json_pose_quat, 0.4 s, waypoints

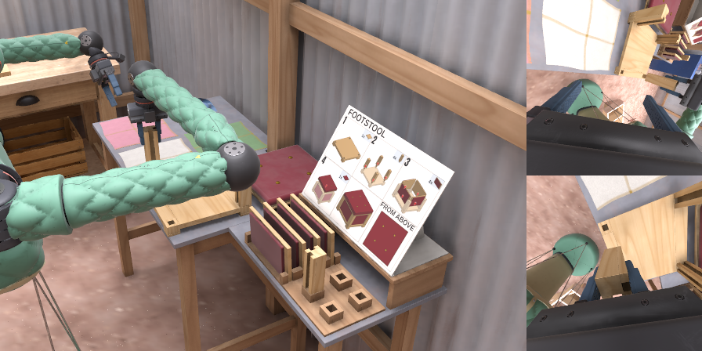R 560 131 231, 0 -1 -100, 99 -16 0, 40. L 550 438 251, 13 -64 -76, -1 -77 64, 110. Base. Camera 70 -1431 1103, 42 74 -53, 87 -49 1
{"right": {"position": [0.560, 0.131, 0.231], "rotation": [0.002, 0.762, 0.647, -0.003], "gripper": 0.040}, "left": {"position": [0.550, 0.438, 0.251], "rotation": [0.342, 0.937, 0.018, 0.064], "gripper": 0.110}, "base": [0.000, 0.000, 0.000]}

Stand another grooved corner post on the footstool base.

{"right": {"position": [0.554, 0.190, 0.230], "rotation": [0.001, 0.725, 0.689, 0.000], "gripper": 0.030}, "left": {"position": [0.550, 0.437, 0.251]}}
